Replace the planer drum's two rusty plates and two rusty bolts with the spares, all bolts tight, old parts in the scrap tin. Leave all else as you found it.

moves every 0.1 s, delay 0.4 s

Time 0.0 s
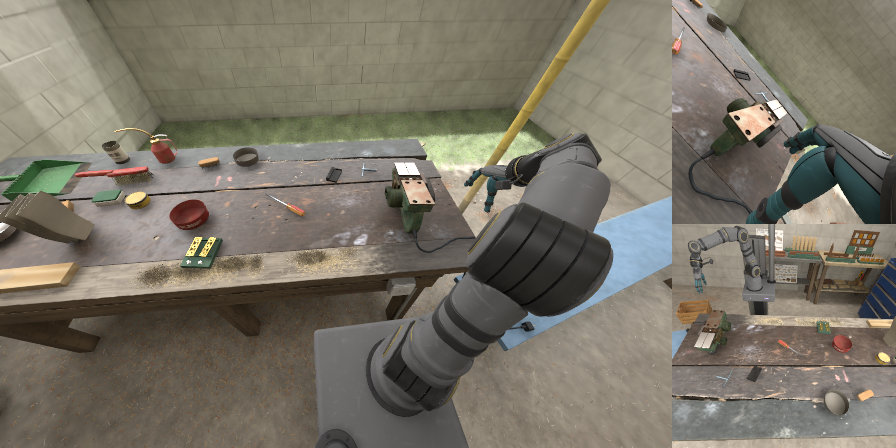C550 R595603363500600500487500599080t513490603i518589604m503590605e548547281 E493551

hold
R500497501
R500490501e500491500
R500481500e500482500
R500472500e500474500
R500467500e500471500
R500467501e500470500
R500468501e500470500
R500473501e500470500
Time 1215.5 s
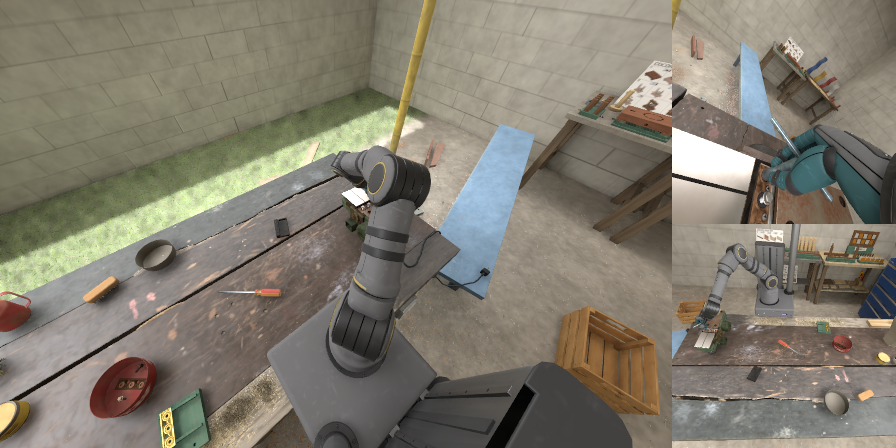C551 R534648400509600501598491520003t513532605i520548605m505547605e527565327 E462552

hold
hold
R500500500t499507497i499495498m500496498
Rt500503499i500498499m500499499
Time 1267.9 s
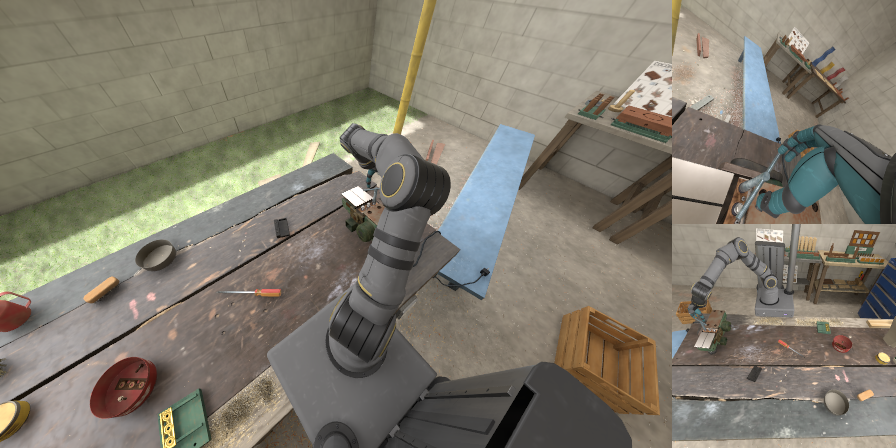C551 R536630401498600501600502507053t513507605i520572605m505572605e531561321 E462552

R498517499
R498515500
R499510500500501500500
hold
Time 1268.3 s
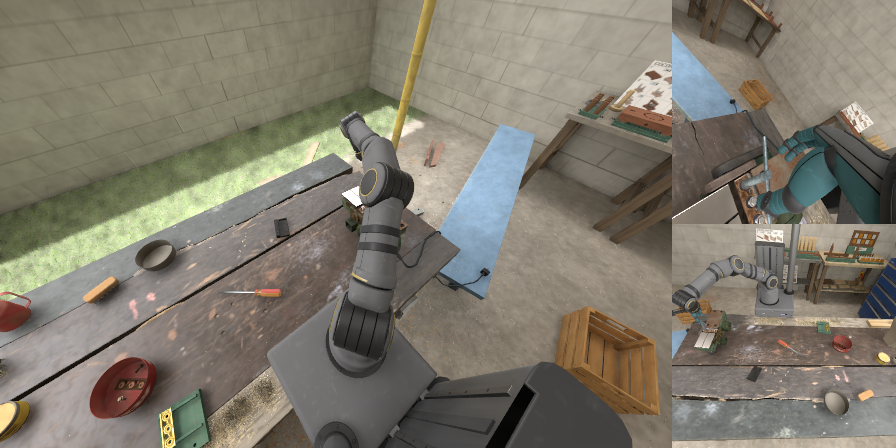C551 R535632400500600500582500442053t513507605i520572605m505572605e525576336 E462552

hold
hold
hold
R501500500500475500500e511480486
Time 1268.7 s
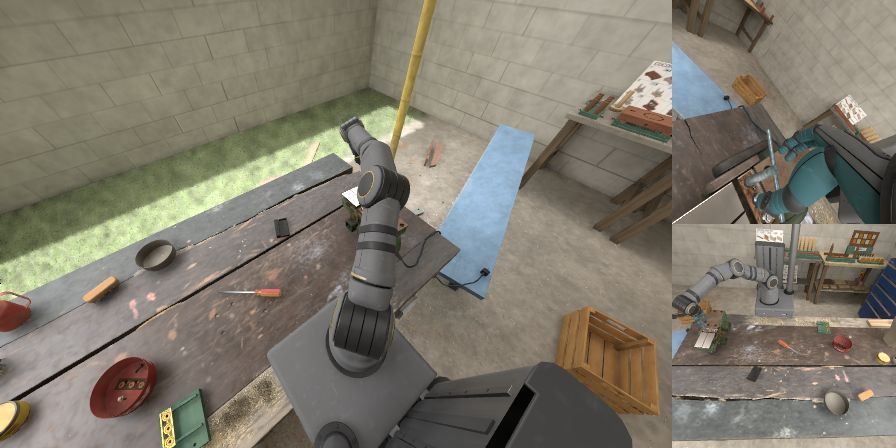C551 R534636400500600500579500439053t513507605i520572605m505572605e524579338 E462552

R502499500500450500500
R502499499500429500500
R502498499500419500500e521446446
R501499498500416500500
R501500499499414500500e521460441
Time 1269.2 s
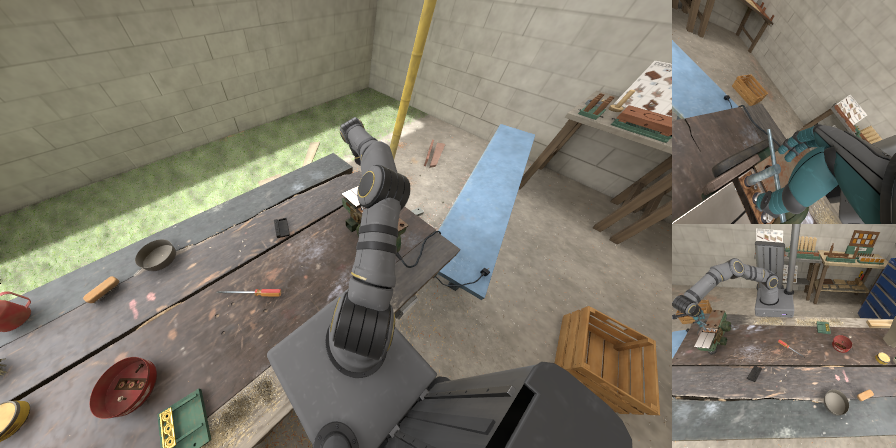C551 R534636400500600500581500442053t513507605i520572605m505572605e524579337 E462552

R500500499499414500500
R500500499499414500500e528483450
R500501500500416500500
R500500502501419500500e563524468
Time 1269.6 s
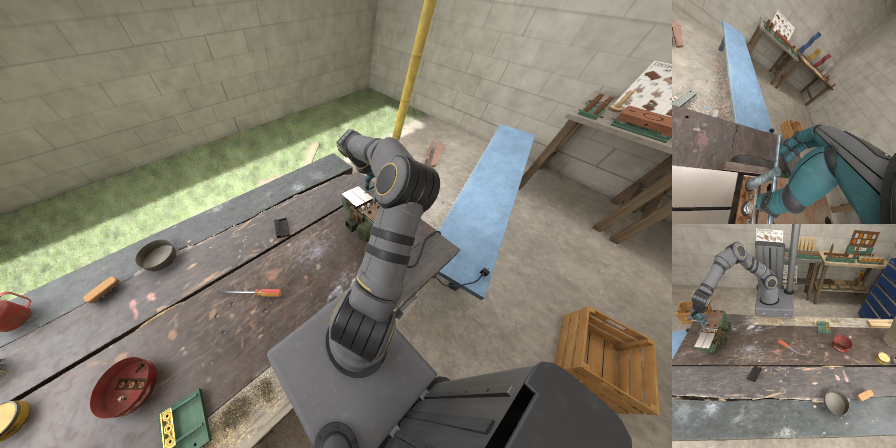C551 R536636401500600500599500514053t513507605i520572605m505572605e531563323 E462552

R501498504502420501500
R502495505503420502500
R503493505503419503500
R503494504502417503500
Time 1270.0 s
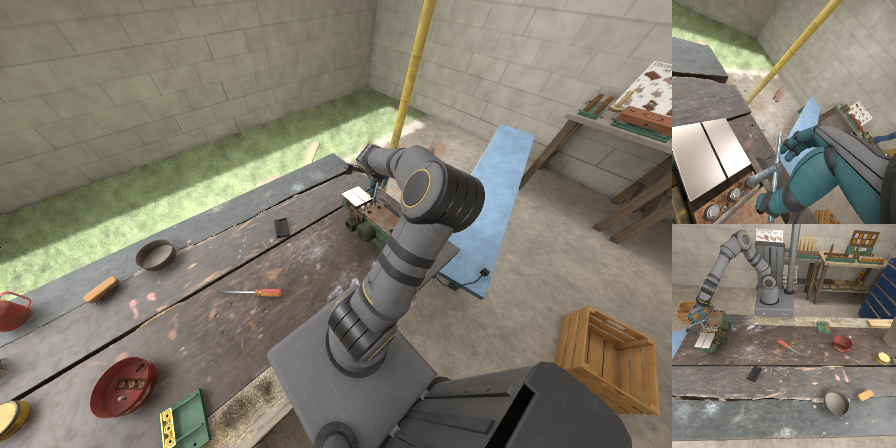C551 R536637400500600497551503586053t513507605i520572605m505572605e539556308 E462552

R502498503501415503500
R499501502500414503500e492566558
R497503501500431504500
R497503499500456503500
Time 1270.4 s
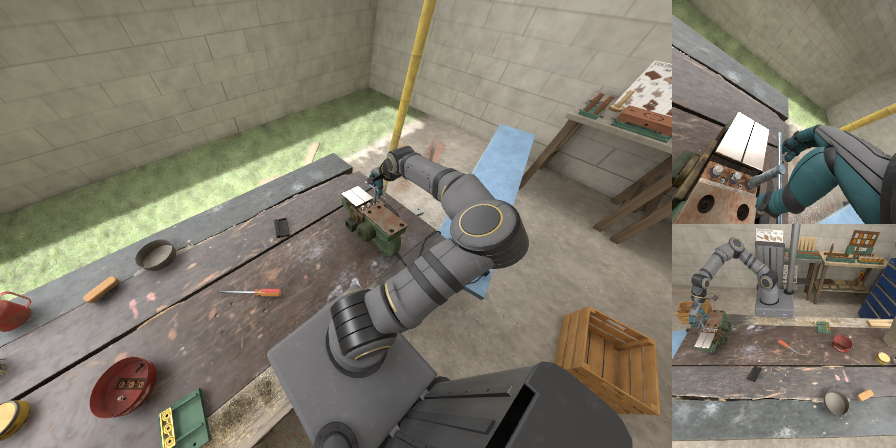C551 R535636401502600497470503595053t513507605i520572605m505572605e562573304 E462552

R498502498499496502500
R500499498499533501500
R501495498499562500500e519466452
R501492498500577500500e509445445
